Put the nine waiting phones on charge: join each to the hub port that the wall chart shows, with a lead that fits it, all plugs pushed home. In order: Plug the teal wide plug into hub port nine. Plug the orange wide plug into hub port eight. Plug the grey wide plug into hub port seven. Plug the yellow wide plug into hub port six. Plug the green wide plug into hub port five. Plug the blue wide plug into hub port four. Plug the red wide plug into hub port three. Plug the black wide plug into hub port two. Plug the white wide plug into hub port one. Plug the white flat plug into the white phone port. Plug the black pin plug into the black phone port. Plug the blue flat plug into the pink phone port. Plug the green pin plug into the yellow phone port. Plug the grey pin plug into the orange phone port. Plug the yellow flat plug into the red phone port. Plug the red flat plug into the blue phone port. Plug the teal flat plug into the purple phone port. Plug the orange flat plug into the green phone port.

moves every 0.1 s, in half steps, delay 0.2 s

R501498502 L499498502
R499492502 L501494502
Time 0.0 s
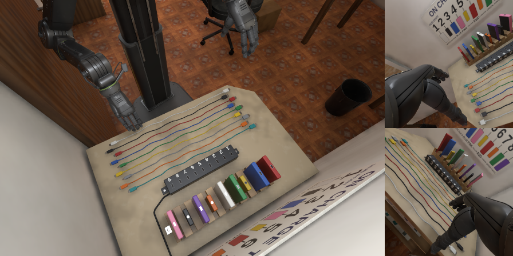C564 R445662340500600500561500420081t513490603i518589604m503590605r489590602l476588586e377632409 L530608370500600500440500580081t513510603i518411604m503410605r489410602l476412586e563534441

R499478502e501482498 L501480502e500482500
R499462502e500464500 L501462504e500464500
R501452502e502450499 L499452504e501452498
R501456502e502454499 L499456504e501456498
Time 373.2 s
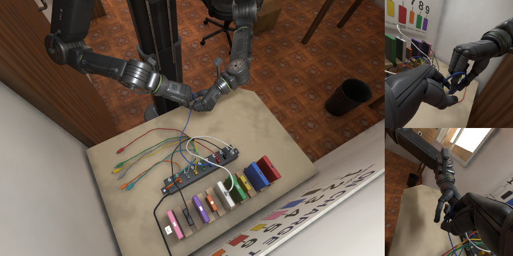C564 R494650349523597508596479485002t512528605i513547606m506538553r491535548l482535543e397623383 L496654349414549510516508598010t512477605i513445605m506465560r492466554l482467549e552632440

L507494502m499499501
L521484500500498500500
L538466502501494498500
L553448504503490497500
R495490497500504500500 L562432506505486495500
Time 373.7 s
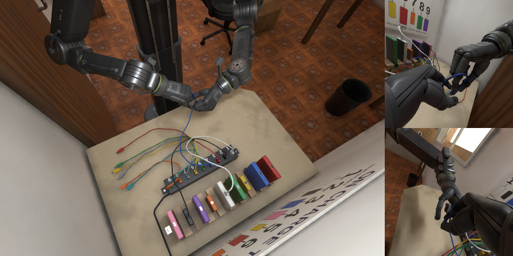C564 R494650349523597508596479485002t512528605i513547606m506538553r491535547l482535543e397623383 L497653349413549510516508598011t513477604i513444605m505464562r492466555l482467550e553631440

R482474486500512500500 L567420508507482494500
R470456467502524499500 L561418510507482494500
R460446447504534499500 L553422510507482496500
R459444426506542498500 L527438513509478493500
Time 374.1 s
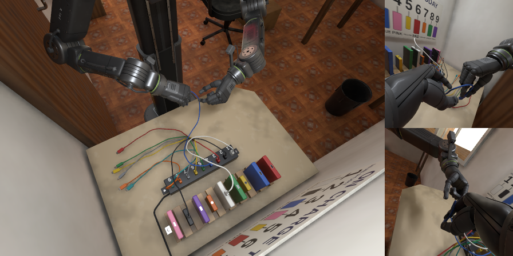C564 R492648348523597507596479481002t512528605i513547606m506538553r491535547l482535543e396622383 L508642349415552504507505600011t513477604i513444605m505464562r492466555l482467550e560629443

R461446413506546498500 L489456522512470490500
R466450400506546500500 L457472531513464488500
R471456388508544500500 L437480534515460487500
R476462376509542502500e537510440 L430490532515458487500
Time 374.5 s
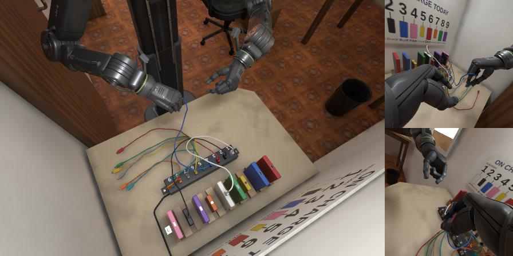C564 R486638335526597505588479458002t512528605i513547606m506538553r491535547l482535543e394621383 L512632351418556495493499600011t513477604i513444605m505464562r492466555l482467550e565627446

R482470368509538502500e529494419 L426504527515458487500
R489476364509532502500e523480404 L430520517513462488500
R495482362509528502500e526472399 L440536508508474492500
R499486361509524502500e540476406 L457536502505484495500
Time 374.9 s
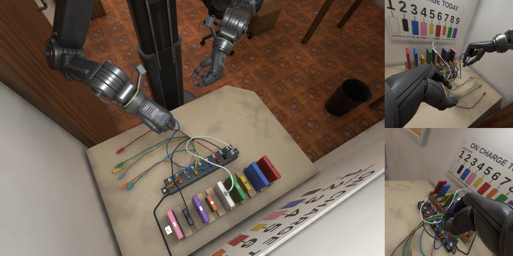C564 R482633314526596505576482438002t512528605i513547606m506538553r491535547l482535543e399621374 L500631356425563481469492595011t513477604i513444605m505464562r492466555l482467550e553632451

R503490362507520502500e554478410 L477524500
R507494363507518504500e563478414 L492510502
R510496364507518504500
R510502364509520504500
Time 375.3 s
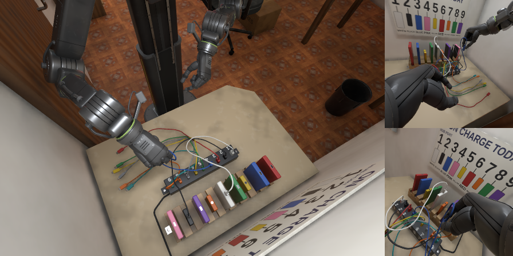C564 R481631291526596507568487427002t512528605i513547606m506538553r491535547l482535543e405617357 L493637356429566476460490591011t513477604i513444605m505464562r492466555l482467550e541636453

R510508366509522504500
R513516374511526503500
R514522388510528506500
R516528410510528506500
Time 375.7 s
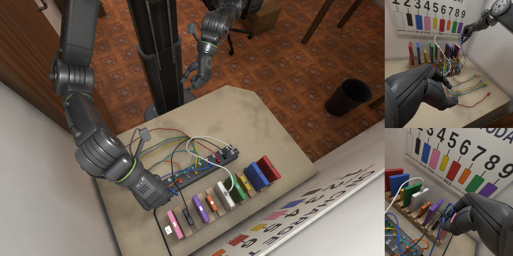C564 R482632267525596511559494420002t512528605i513547606m506538553r491535547l482535543e417612343 L493637356429566476460490591011t513477604i513444605m505464562r492466555l482467550e540636453

R517530435508528506500
R513526459505522505500
R507516481503514503500
R503506495
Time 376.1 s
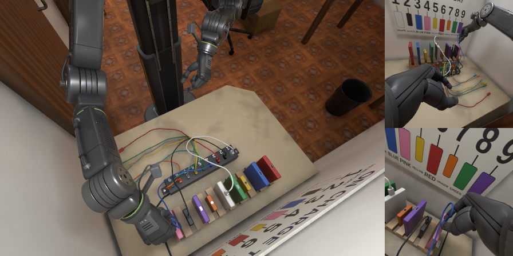C564 R484637252525596514546502411002t512528605i513547606m506538553r491535547l482535543e429606334 L493637356429566476460490591011t513477604i513444605m505464562r492466555l482467550e540636453

hold
hold
hold
hold
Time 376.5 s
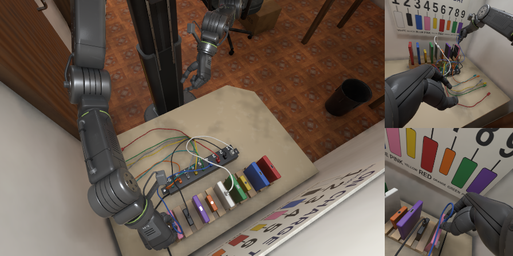C564 R485638250524596514542503409002t512528605i513547606m506538553r491535547l482535543e432605332 L493637356429566476460490591011t513477604i513444605m505464562r492466555l482467550e540636453

hold
hold
L501500504
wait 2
R499500504495502497500t503521492i504478490r500501500
R499504504493504496500
R499506504 L501498502
